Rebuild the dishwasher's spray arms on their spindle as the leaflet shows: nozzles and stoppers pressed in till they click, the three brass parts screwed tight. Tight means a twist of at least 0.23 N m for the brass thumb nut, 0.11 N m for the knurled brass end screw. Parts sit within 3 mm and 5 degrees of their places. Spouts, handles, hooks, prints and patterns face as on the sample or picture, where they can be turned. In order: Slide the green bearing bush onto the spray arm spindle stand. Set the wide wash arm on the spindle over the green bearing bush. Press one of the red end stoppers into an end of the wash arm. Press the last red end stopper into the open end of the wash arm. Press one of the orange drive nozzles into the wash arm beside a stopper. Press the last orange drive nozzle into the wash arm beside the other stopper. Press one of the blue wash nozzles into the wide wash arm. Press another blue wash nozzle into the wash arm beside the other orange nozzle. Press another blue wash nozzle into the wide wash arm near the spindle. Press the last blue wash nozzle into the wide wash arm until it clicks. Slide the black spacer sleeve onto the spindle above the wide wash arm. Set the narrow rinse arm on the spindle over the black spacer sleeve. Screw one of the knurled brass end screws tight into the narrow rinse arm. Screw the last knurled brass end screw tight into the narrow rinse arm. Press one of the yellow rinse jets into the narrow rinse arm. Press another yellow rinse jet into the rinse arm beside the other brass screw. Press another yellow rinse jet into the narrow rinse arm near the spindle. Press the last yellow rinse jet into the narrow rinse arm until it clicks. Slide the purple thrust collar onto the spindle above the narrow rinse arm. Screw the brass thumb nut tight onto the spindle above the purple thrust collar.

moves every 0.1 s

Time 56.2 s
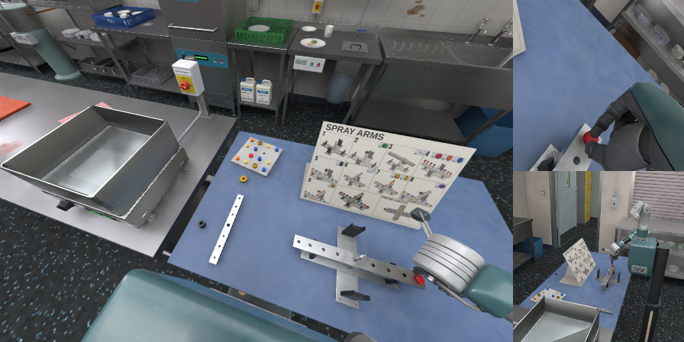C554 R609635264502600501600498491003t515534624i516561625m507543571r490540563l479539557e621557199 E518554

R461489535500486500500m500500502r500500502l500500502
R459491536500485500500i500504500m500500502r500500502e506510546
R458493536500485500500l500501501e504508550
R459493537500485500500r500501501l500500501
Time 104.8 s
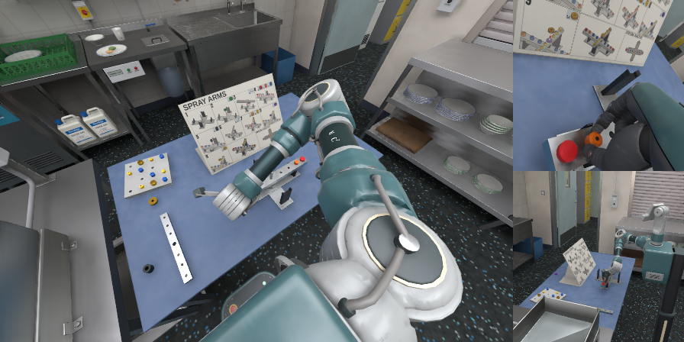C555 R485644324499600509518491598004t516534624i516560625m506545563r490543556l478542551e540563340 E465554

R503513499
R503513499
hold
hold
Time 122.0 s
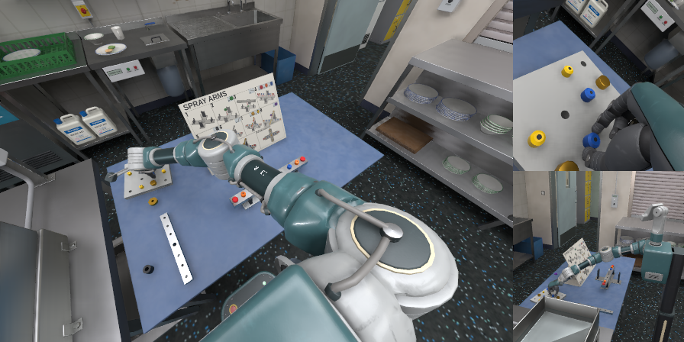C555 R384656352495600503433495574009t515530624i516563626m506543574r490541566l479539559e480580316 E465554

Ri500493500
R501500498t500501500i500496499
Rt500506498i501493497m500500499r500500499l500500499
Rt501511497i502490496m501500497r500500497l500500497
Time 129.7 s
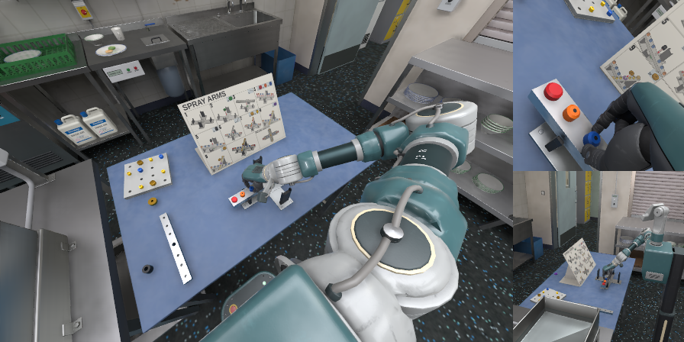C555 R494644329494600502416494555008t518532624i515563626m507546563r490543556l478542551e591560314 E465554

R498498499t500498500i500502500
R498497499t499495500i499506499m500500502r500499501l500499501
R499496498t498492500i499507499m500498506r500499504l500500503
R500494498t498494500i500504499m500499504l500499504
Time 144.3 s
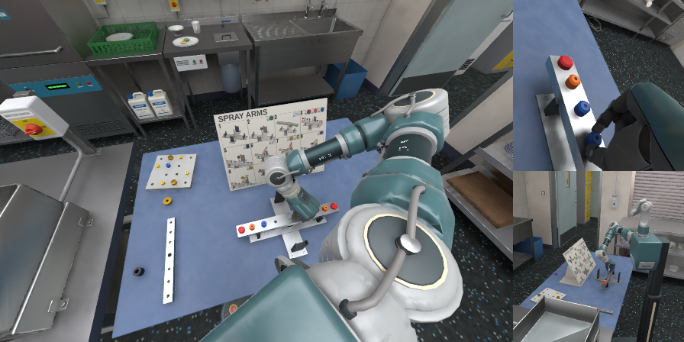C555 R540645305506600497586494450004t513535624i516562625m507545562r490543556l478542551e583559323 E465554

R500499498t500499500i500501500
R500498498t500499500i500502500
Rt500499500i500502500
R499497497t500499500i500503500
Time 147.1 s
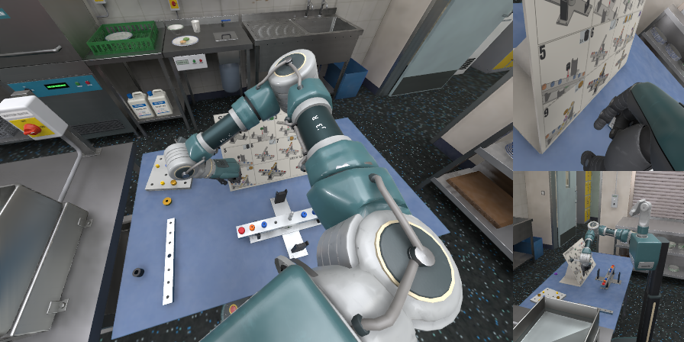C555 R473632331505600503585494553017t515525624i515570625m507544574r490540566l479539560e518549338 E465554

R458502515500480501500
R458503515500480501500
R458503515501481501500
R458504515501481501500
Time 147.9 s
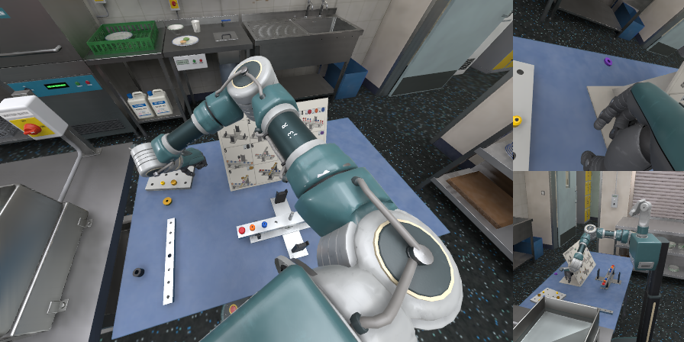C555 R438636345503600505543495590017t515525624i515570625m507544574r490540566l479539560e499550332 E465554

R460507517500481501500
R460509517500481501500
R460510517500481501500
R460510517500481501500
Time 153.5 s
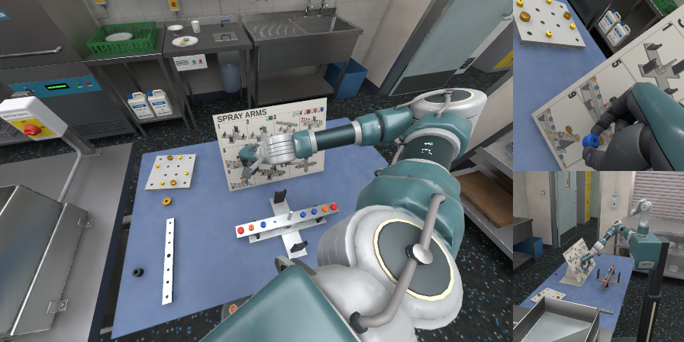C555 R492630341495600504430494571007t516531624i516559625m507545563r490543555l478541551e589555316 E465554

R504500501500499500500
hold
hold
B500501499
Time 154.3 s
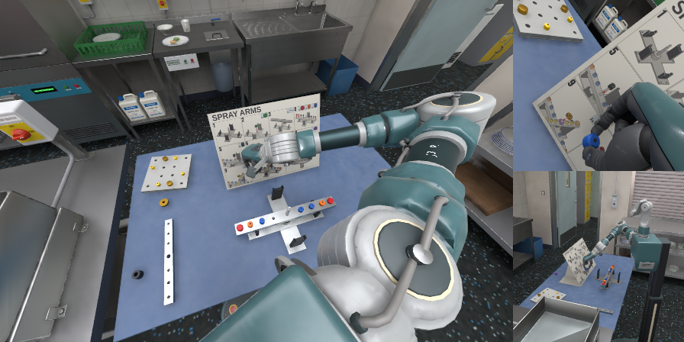C555 R493630340495600503429494570007t516531624i516559625m507545563r490543555l478541551e590555313 E465554

B480552434
B480555430
B481552432
B483546440
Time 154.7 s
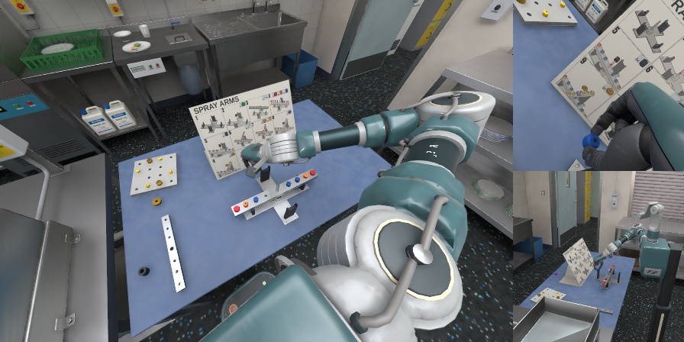C555 R493630341495600504429494570007t516531624i516559625m507545563r490543555l478541551e591555311 E465554

B487535453
B491523470
B497509487
hold
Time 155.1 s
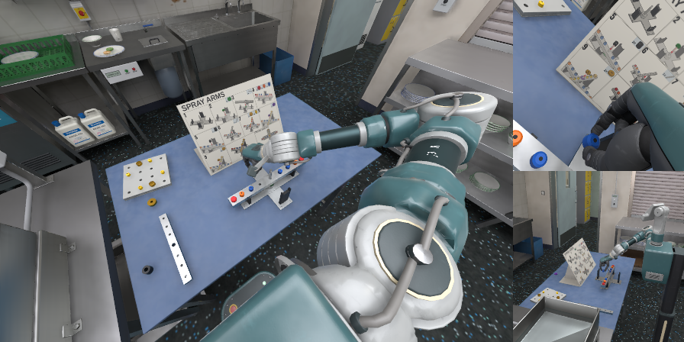C555 R494630342495600504429494570007t516531624i516559625m507545563r490543555l478541551e592556316 E465554

hold
hold
hold
hold
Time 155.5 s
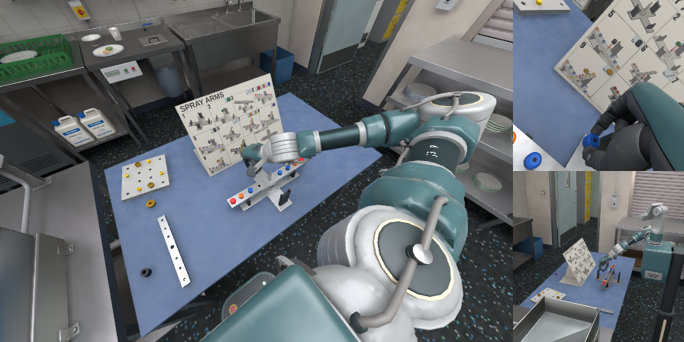C555 R493631341495600503429494570007t516531624i516559625m507545563r490543555l478541551e591555314 E465554

hold
hold
hold
R503502495500497500500
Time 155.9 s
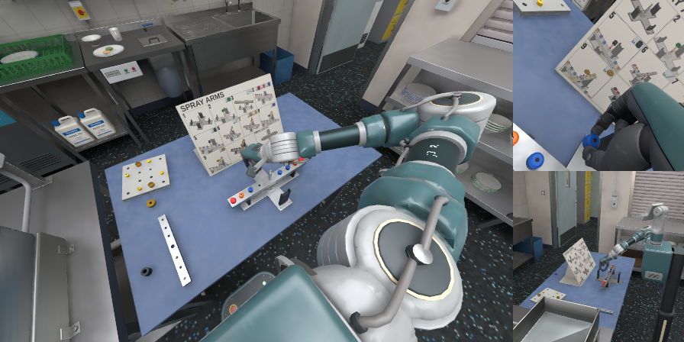C555 R493630341495600504429494570007t516531624i516559625m507545563r490543555l478541551e591555315 E465554

R507504491500494500500
R513508486500490500500
R517510484500487500500
R516508485500488500500
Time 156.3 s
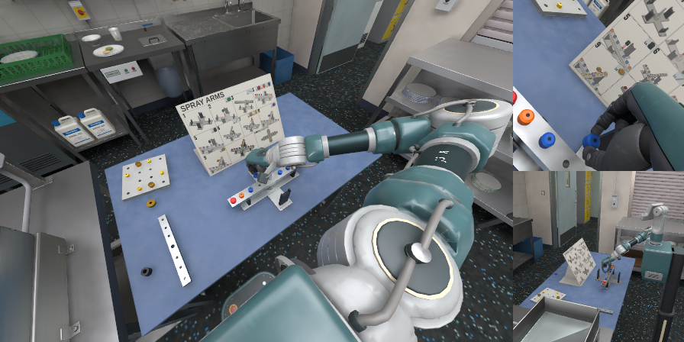C555 R498633337495600503421494560007t516531624i516559625m507545563r490543555l478541551e597556309 E465554

R511505489500491500500
R505502494500495500500
hold
hold
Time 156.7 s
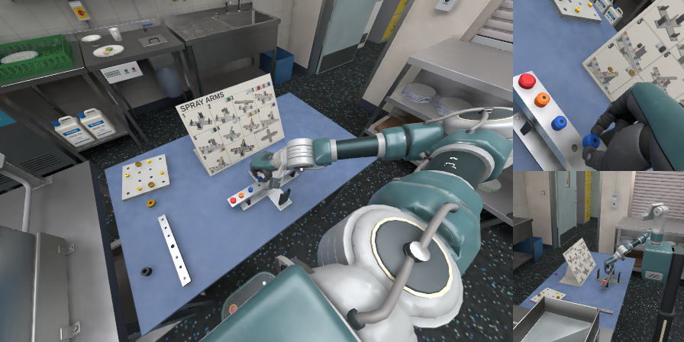C555 R501634335494600503416494553007t516531624i516559625m507545563r490543555l478541551e599557305 E465554

R499500498
hold
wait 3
R499500499
hold
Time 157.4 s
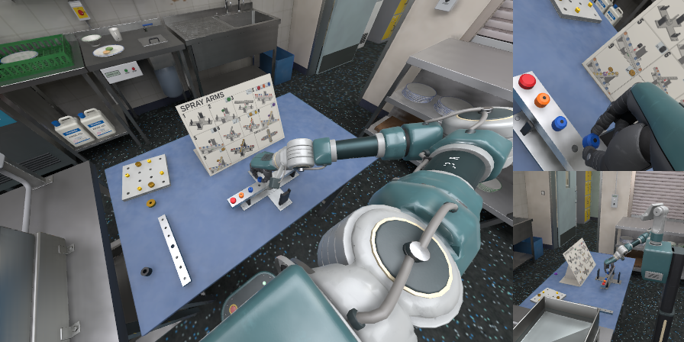C555 R501635334494600502416494553007t516531624i516559625m507545563r490543555l478541551e599557305 E465554

R499500499
hold
hold
R499506499499500500500t502517495i502485495r500500501
R499512499t502520493i503482493
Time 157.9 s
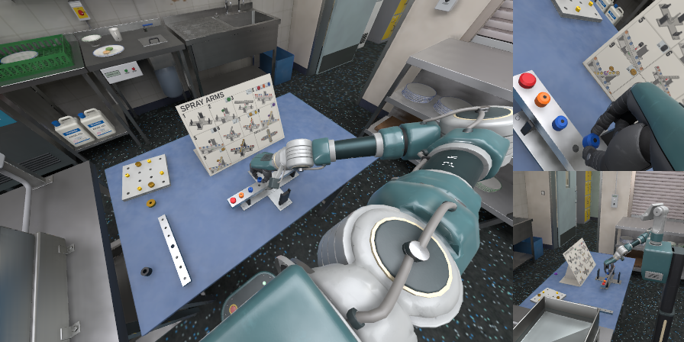C555 R501636335494600502416495553006t516531624i516559625m507545563r490543556l478541551e599557306 E465554

R499515499499500499500
R499515499499500499500i503481493
R499513498r500500499
R500509498
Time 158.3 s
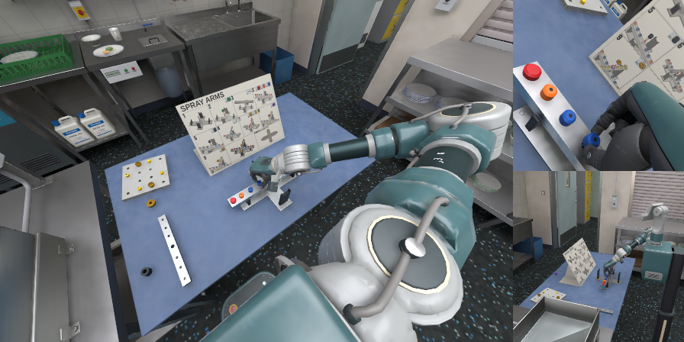C555 R501642335495600500416496553006t516532624i515560626m507545563r490543556l478541551e596557309 E465554

R501507499
R501507499
R501506499
hold
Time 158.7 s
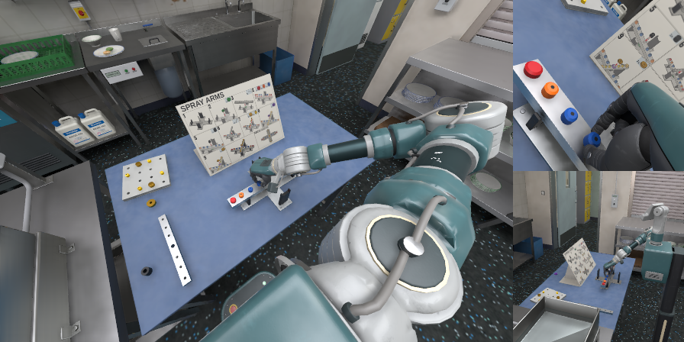C555 R501643335495600501416495553005t516532623i515560626m507545563r490543556l478541550e596557310 E465554

hold
R502507499t503526490i506472487
R503509499t504530487i507468484
R503510499
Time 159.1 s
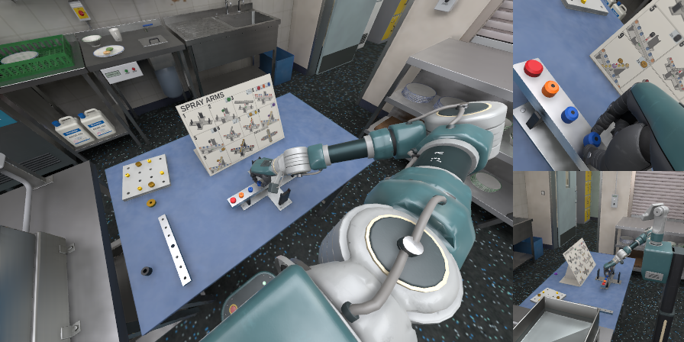C555 R501644335494600501416495553005t516533623i516560625m507545563r490543556l478541550e596557310 E465554

R503512499t504530487
R504514499t503530487i507467483
R504515500
R505515500
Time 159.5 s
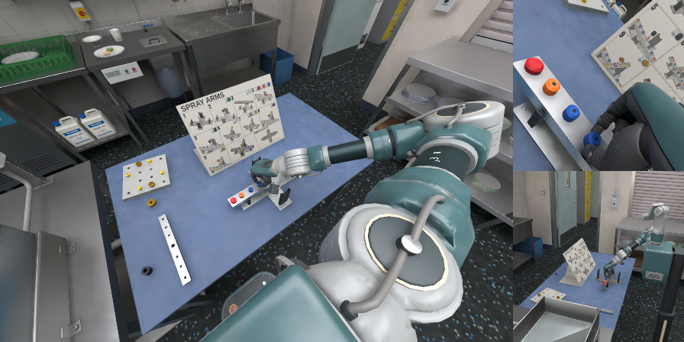C555 R501645336494600501415494553005t516533623i516560626m507545563r490543556l478541550e595557311 E465554

R504514500
hold
hold
R502509501t502523492i505474489
R500505500t501508498i502491497
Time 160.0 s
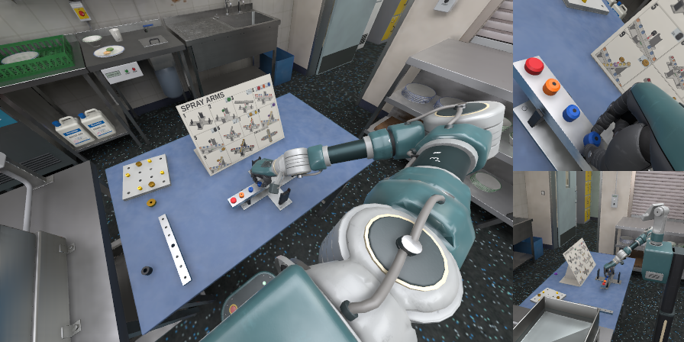C555 R501645335494600500416495553005t516533623i516560626m507545563r490543556l478541550e596557311 E465554

R499502500t500499500i500501500
R498500499t500499500
R498498499t500499500i500502500
Rt500498500i500502500
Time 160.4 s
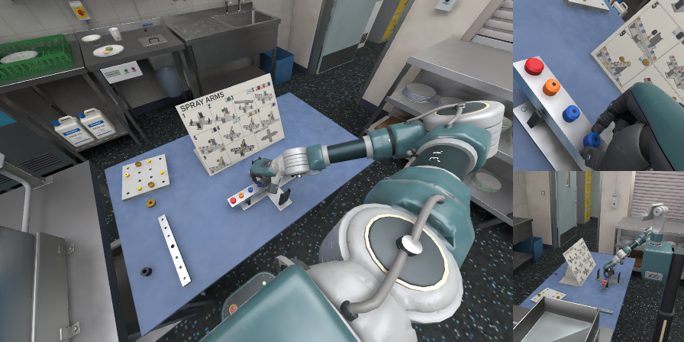C555 R501644335495600500416496554008t516530624i516562626m507545563r490543556l478541550e595557310 E465554

R499497499t500495500i499507500m500500502r500499501l500499501
R499496498t499494500m500501504r500499502l500499503
R499494498t499496501i499504500m500499506r500498506l501498506
R500492498t500499501m499499503r500499504
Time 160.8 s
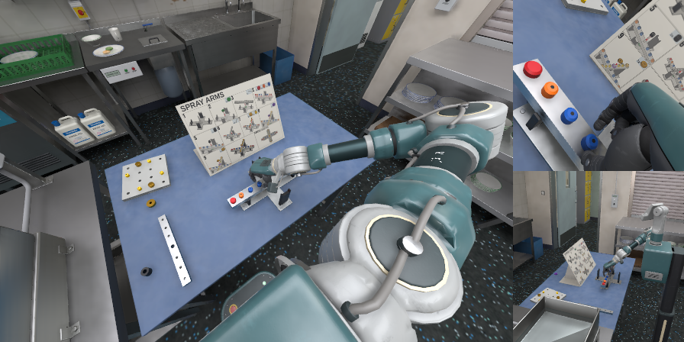C555 R501643335495600500416496554017t515525624i515569626m507545567r490542558l478540553e596557310 E465554

R500489499m499498505r500497504
R500487499t500501500m500499505r500498503l500500502
R499491498m500500505r500499503l500500502
R499496498m500500502
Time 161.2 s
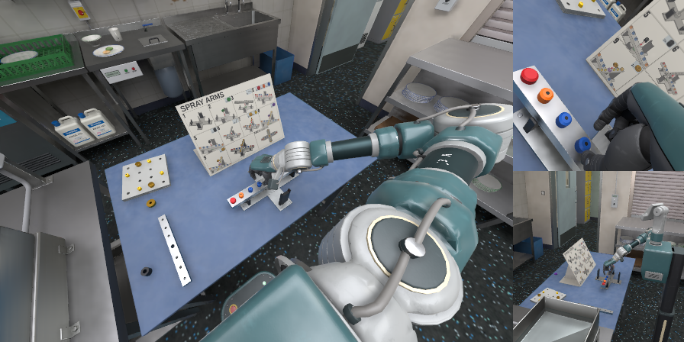C555 R501639335495600500416496554016t515525624i515569626m506543573r490539563l478539557e597557308 E465554

Rm500500501r500500502l500500502
Rm500500501r500501502
hold
Rt500496501i501505501m499500505
Rt499485502i500517501m499502519
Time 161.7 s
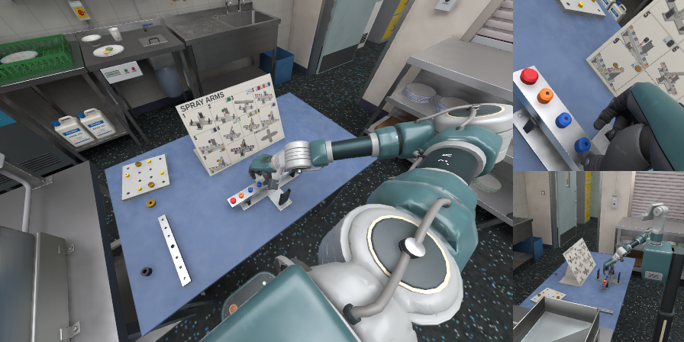C555 R501639335495600500416496554019t515524625i515572626m506543577r490540566l478539559e597557308 E465554

Rt500472501i506528500m498529544
Rt500468498i505527498m499552544
Rt501476496i507520497m499553528
Rt500488497i505510498m502537507
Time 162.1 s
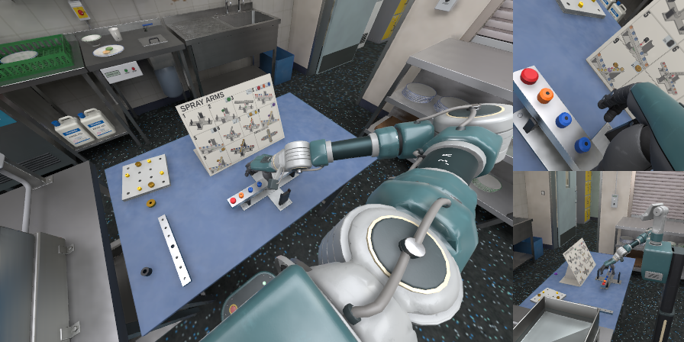C555 R501639335495600500416496554094t515490624i522604625m504594625r490540566l478539559e597557308 E465554

Rm502518501
Ri501501500m502508500
hold
R498500498t500507502i500497501m500498500
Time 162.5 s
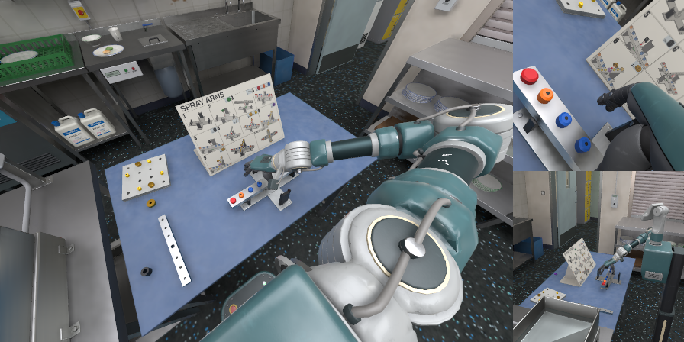C555 R501639335495600500416496554096t515488623i524606624m507606626r490540566l478539559e597557308 E465554

R493498494500501500500t500513502i500492501m500492500
R485496488500502500500t500515501i500488501m500489500
R474496480500504500500t500511500m500489500
R465499474500505499500t500509499i500495498m500489499
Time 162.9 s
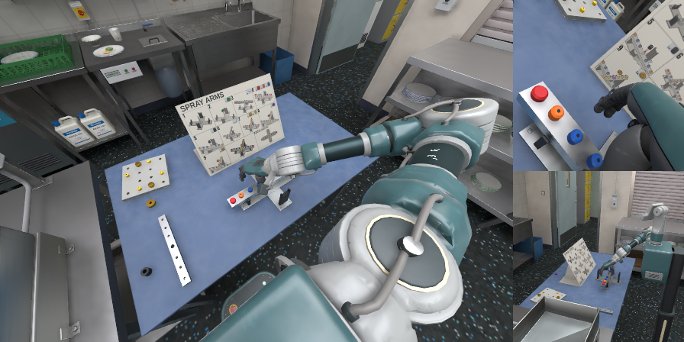C555 R495638331495600500417496556076t515503625i523593627m506595626r490540566l478539559e593557312 E465554

R458501470500506499500t500511500i500494499m500488500e461511536
R456503468500507500500t500513500i500490500m500488500
R456504466500507500500t500512500i500488500m500488500
R457504466500507500500i500489500m500489500
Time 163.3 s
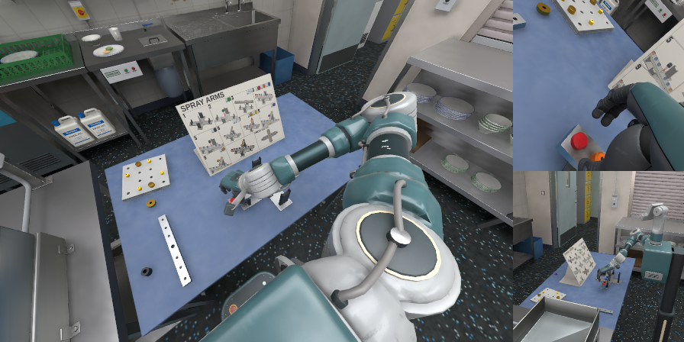C555 R476639316496600500424497565046t515518625i523581626m506578625r490540566l478539559e574563327 E465554

R457505466500507499500t500502500i500490500m500495500
R457506466500507499500t500501500i500495500m500497500
R458506466500507499500t500502500i500499500m500498500
R458506465500507500500t501513498i500495499m500492499r500500498l501500498
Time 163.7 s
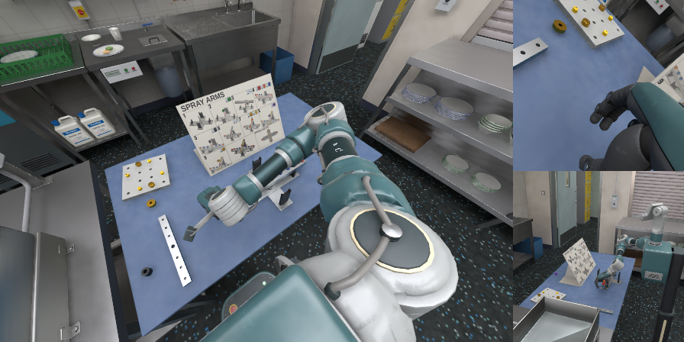C555 R459641302497600500431498572038t515521624i523574626m506573625r490540566l478539559e545575336 E465554

R458506465500506500500t500503500i500497500m500498500r499500500l501500500e430524496
R459506464500506499500t500497500i500499500m500501500r500500501
R459506464500507499500i500502500r500500501l500500501
R459507464500507500500t500496500m500502500e432508482
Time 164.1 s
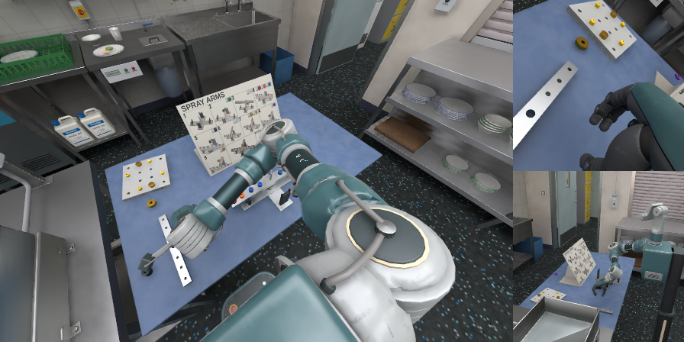C555 R444644290497600499437499578036t515522624i523572625m506572625r490540566l479539559e516585332 E465554

R459507464500507500500e430494480
R459506465500506500500e437496475
R460506464500506499500e446506469
R461507464500507499500e453511465
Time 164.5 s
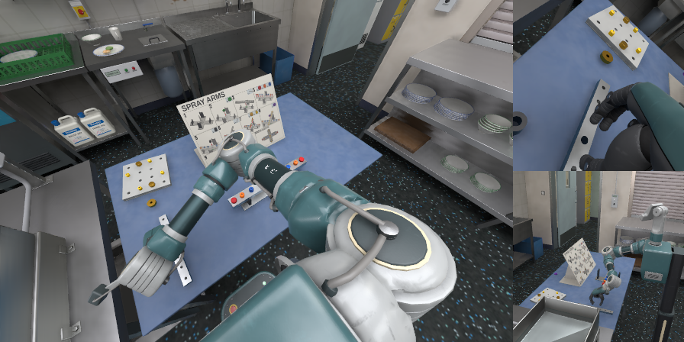C555 R426647274499600499446500584038t515521624i523573625m506573625r490540566l479539559e490585322 E465554

R462506464500507500500e464523460
R465507466500506500500e477534458
R474506474500504500500e484527466
R482504483500503500500e488512478
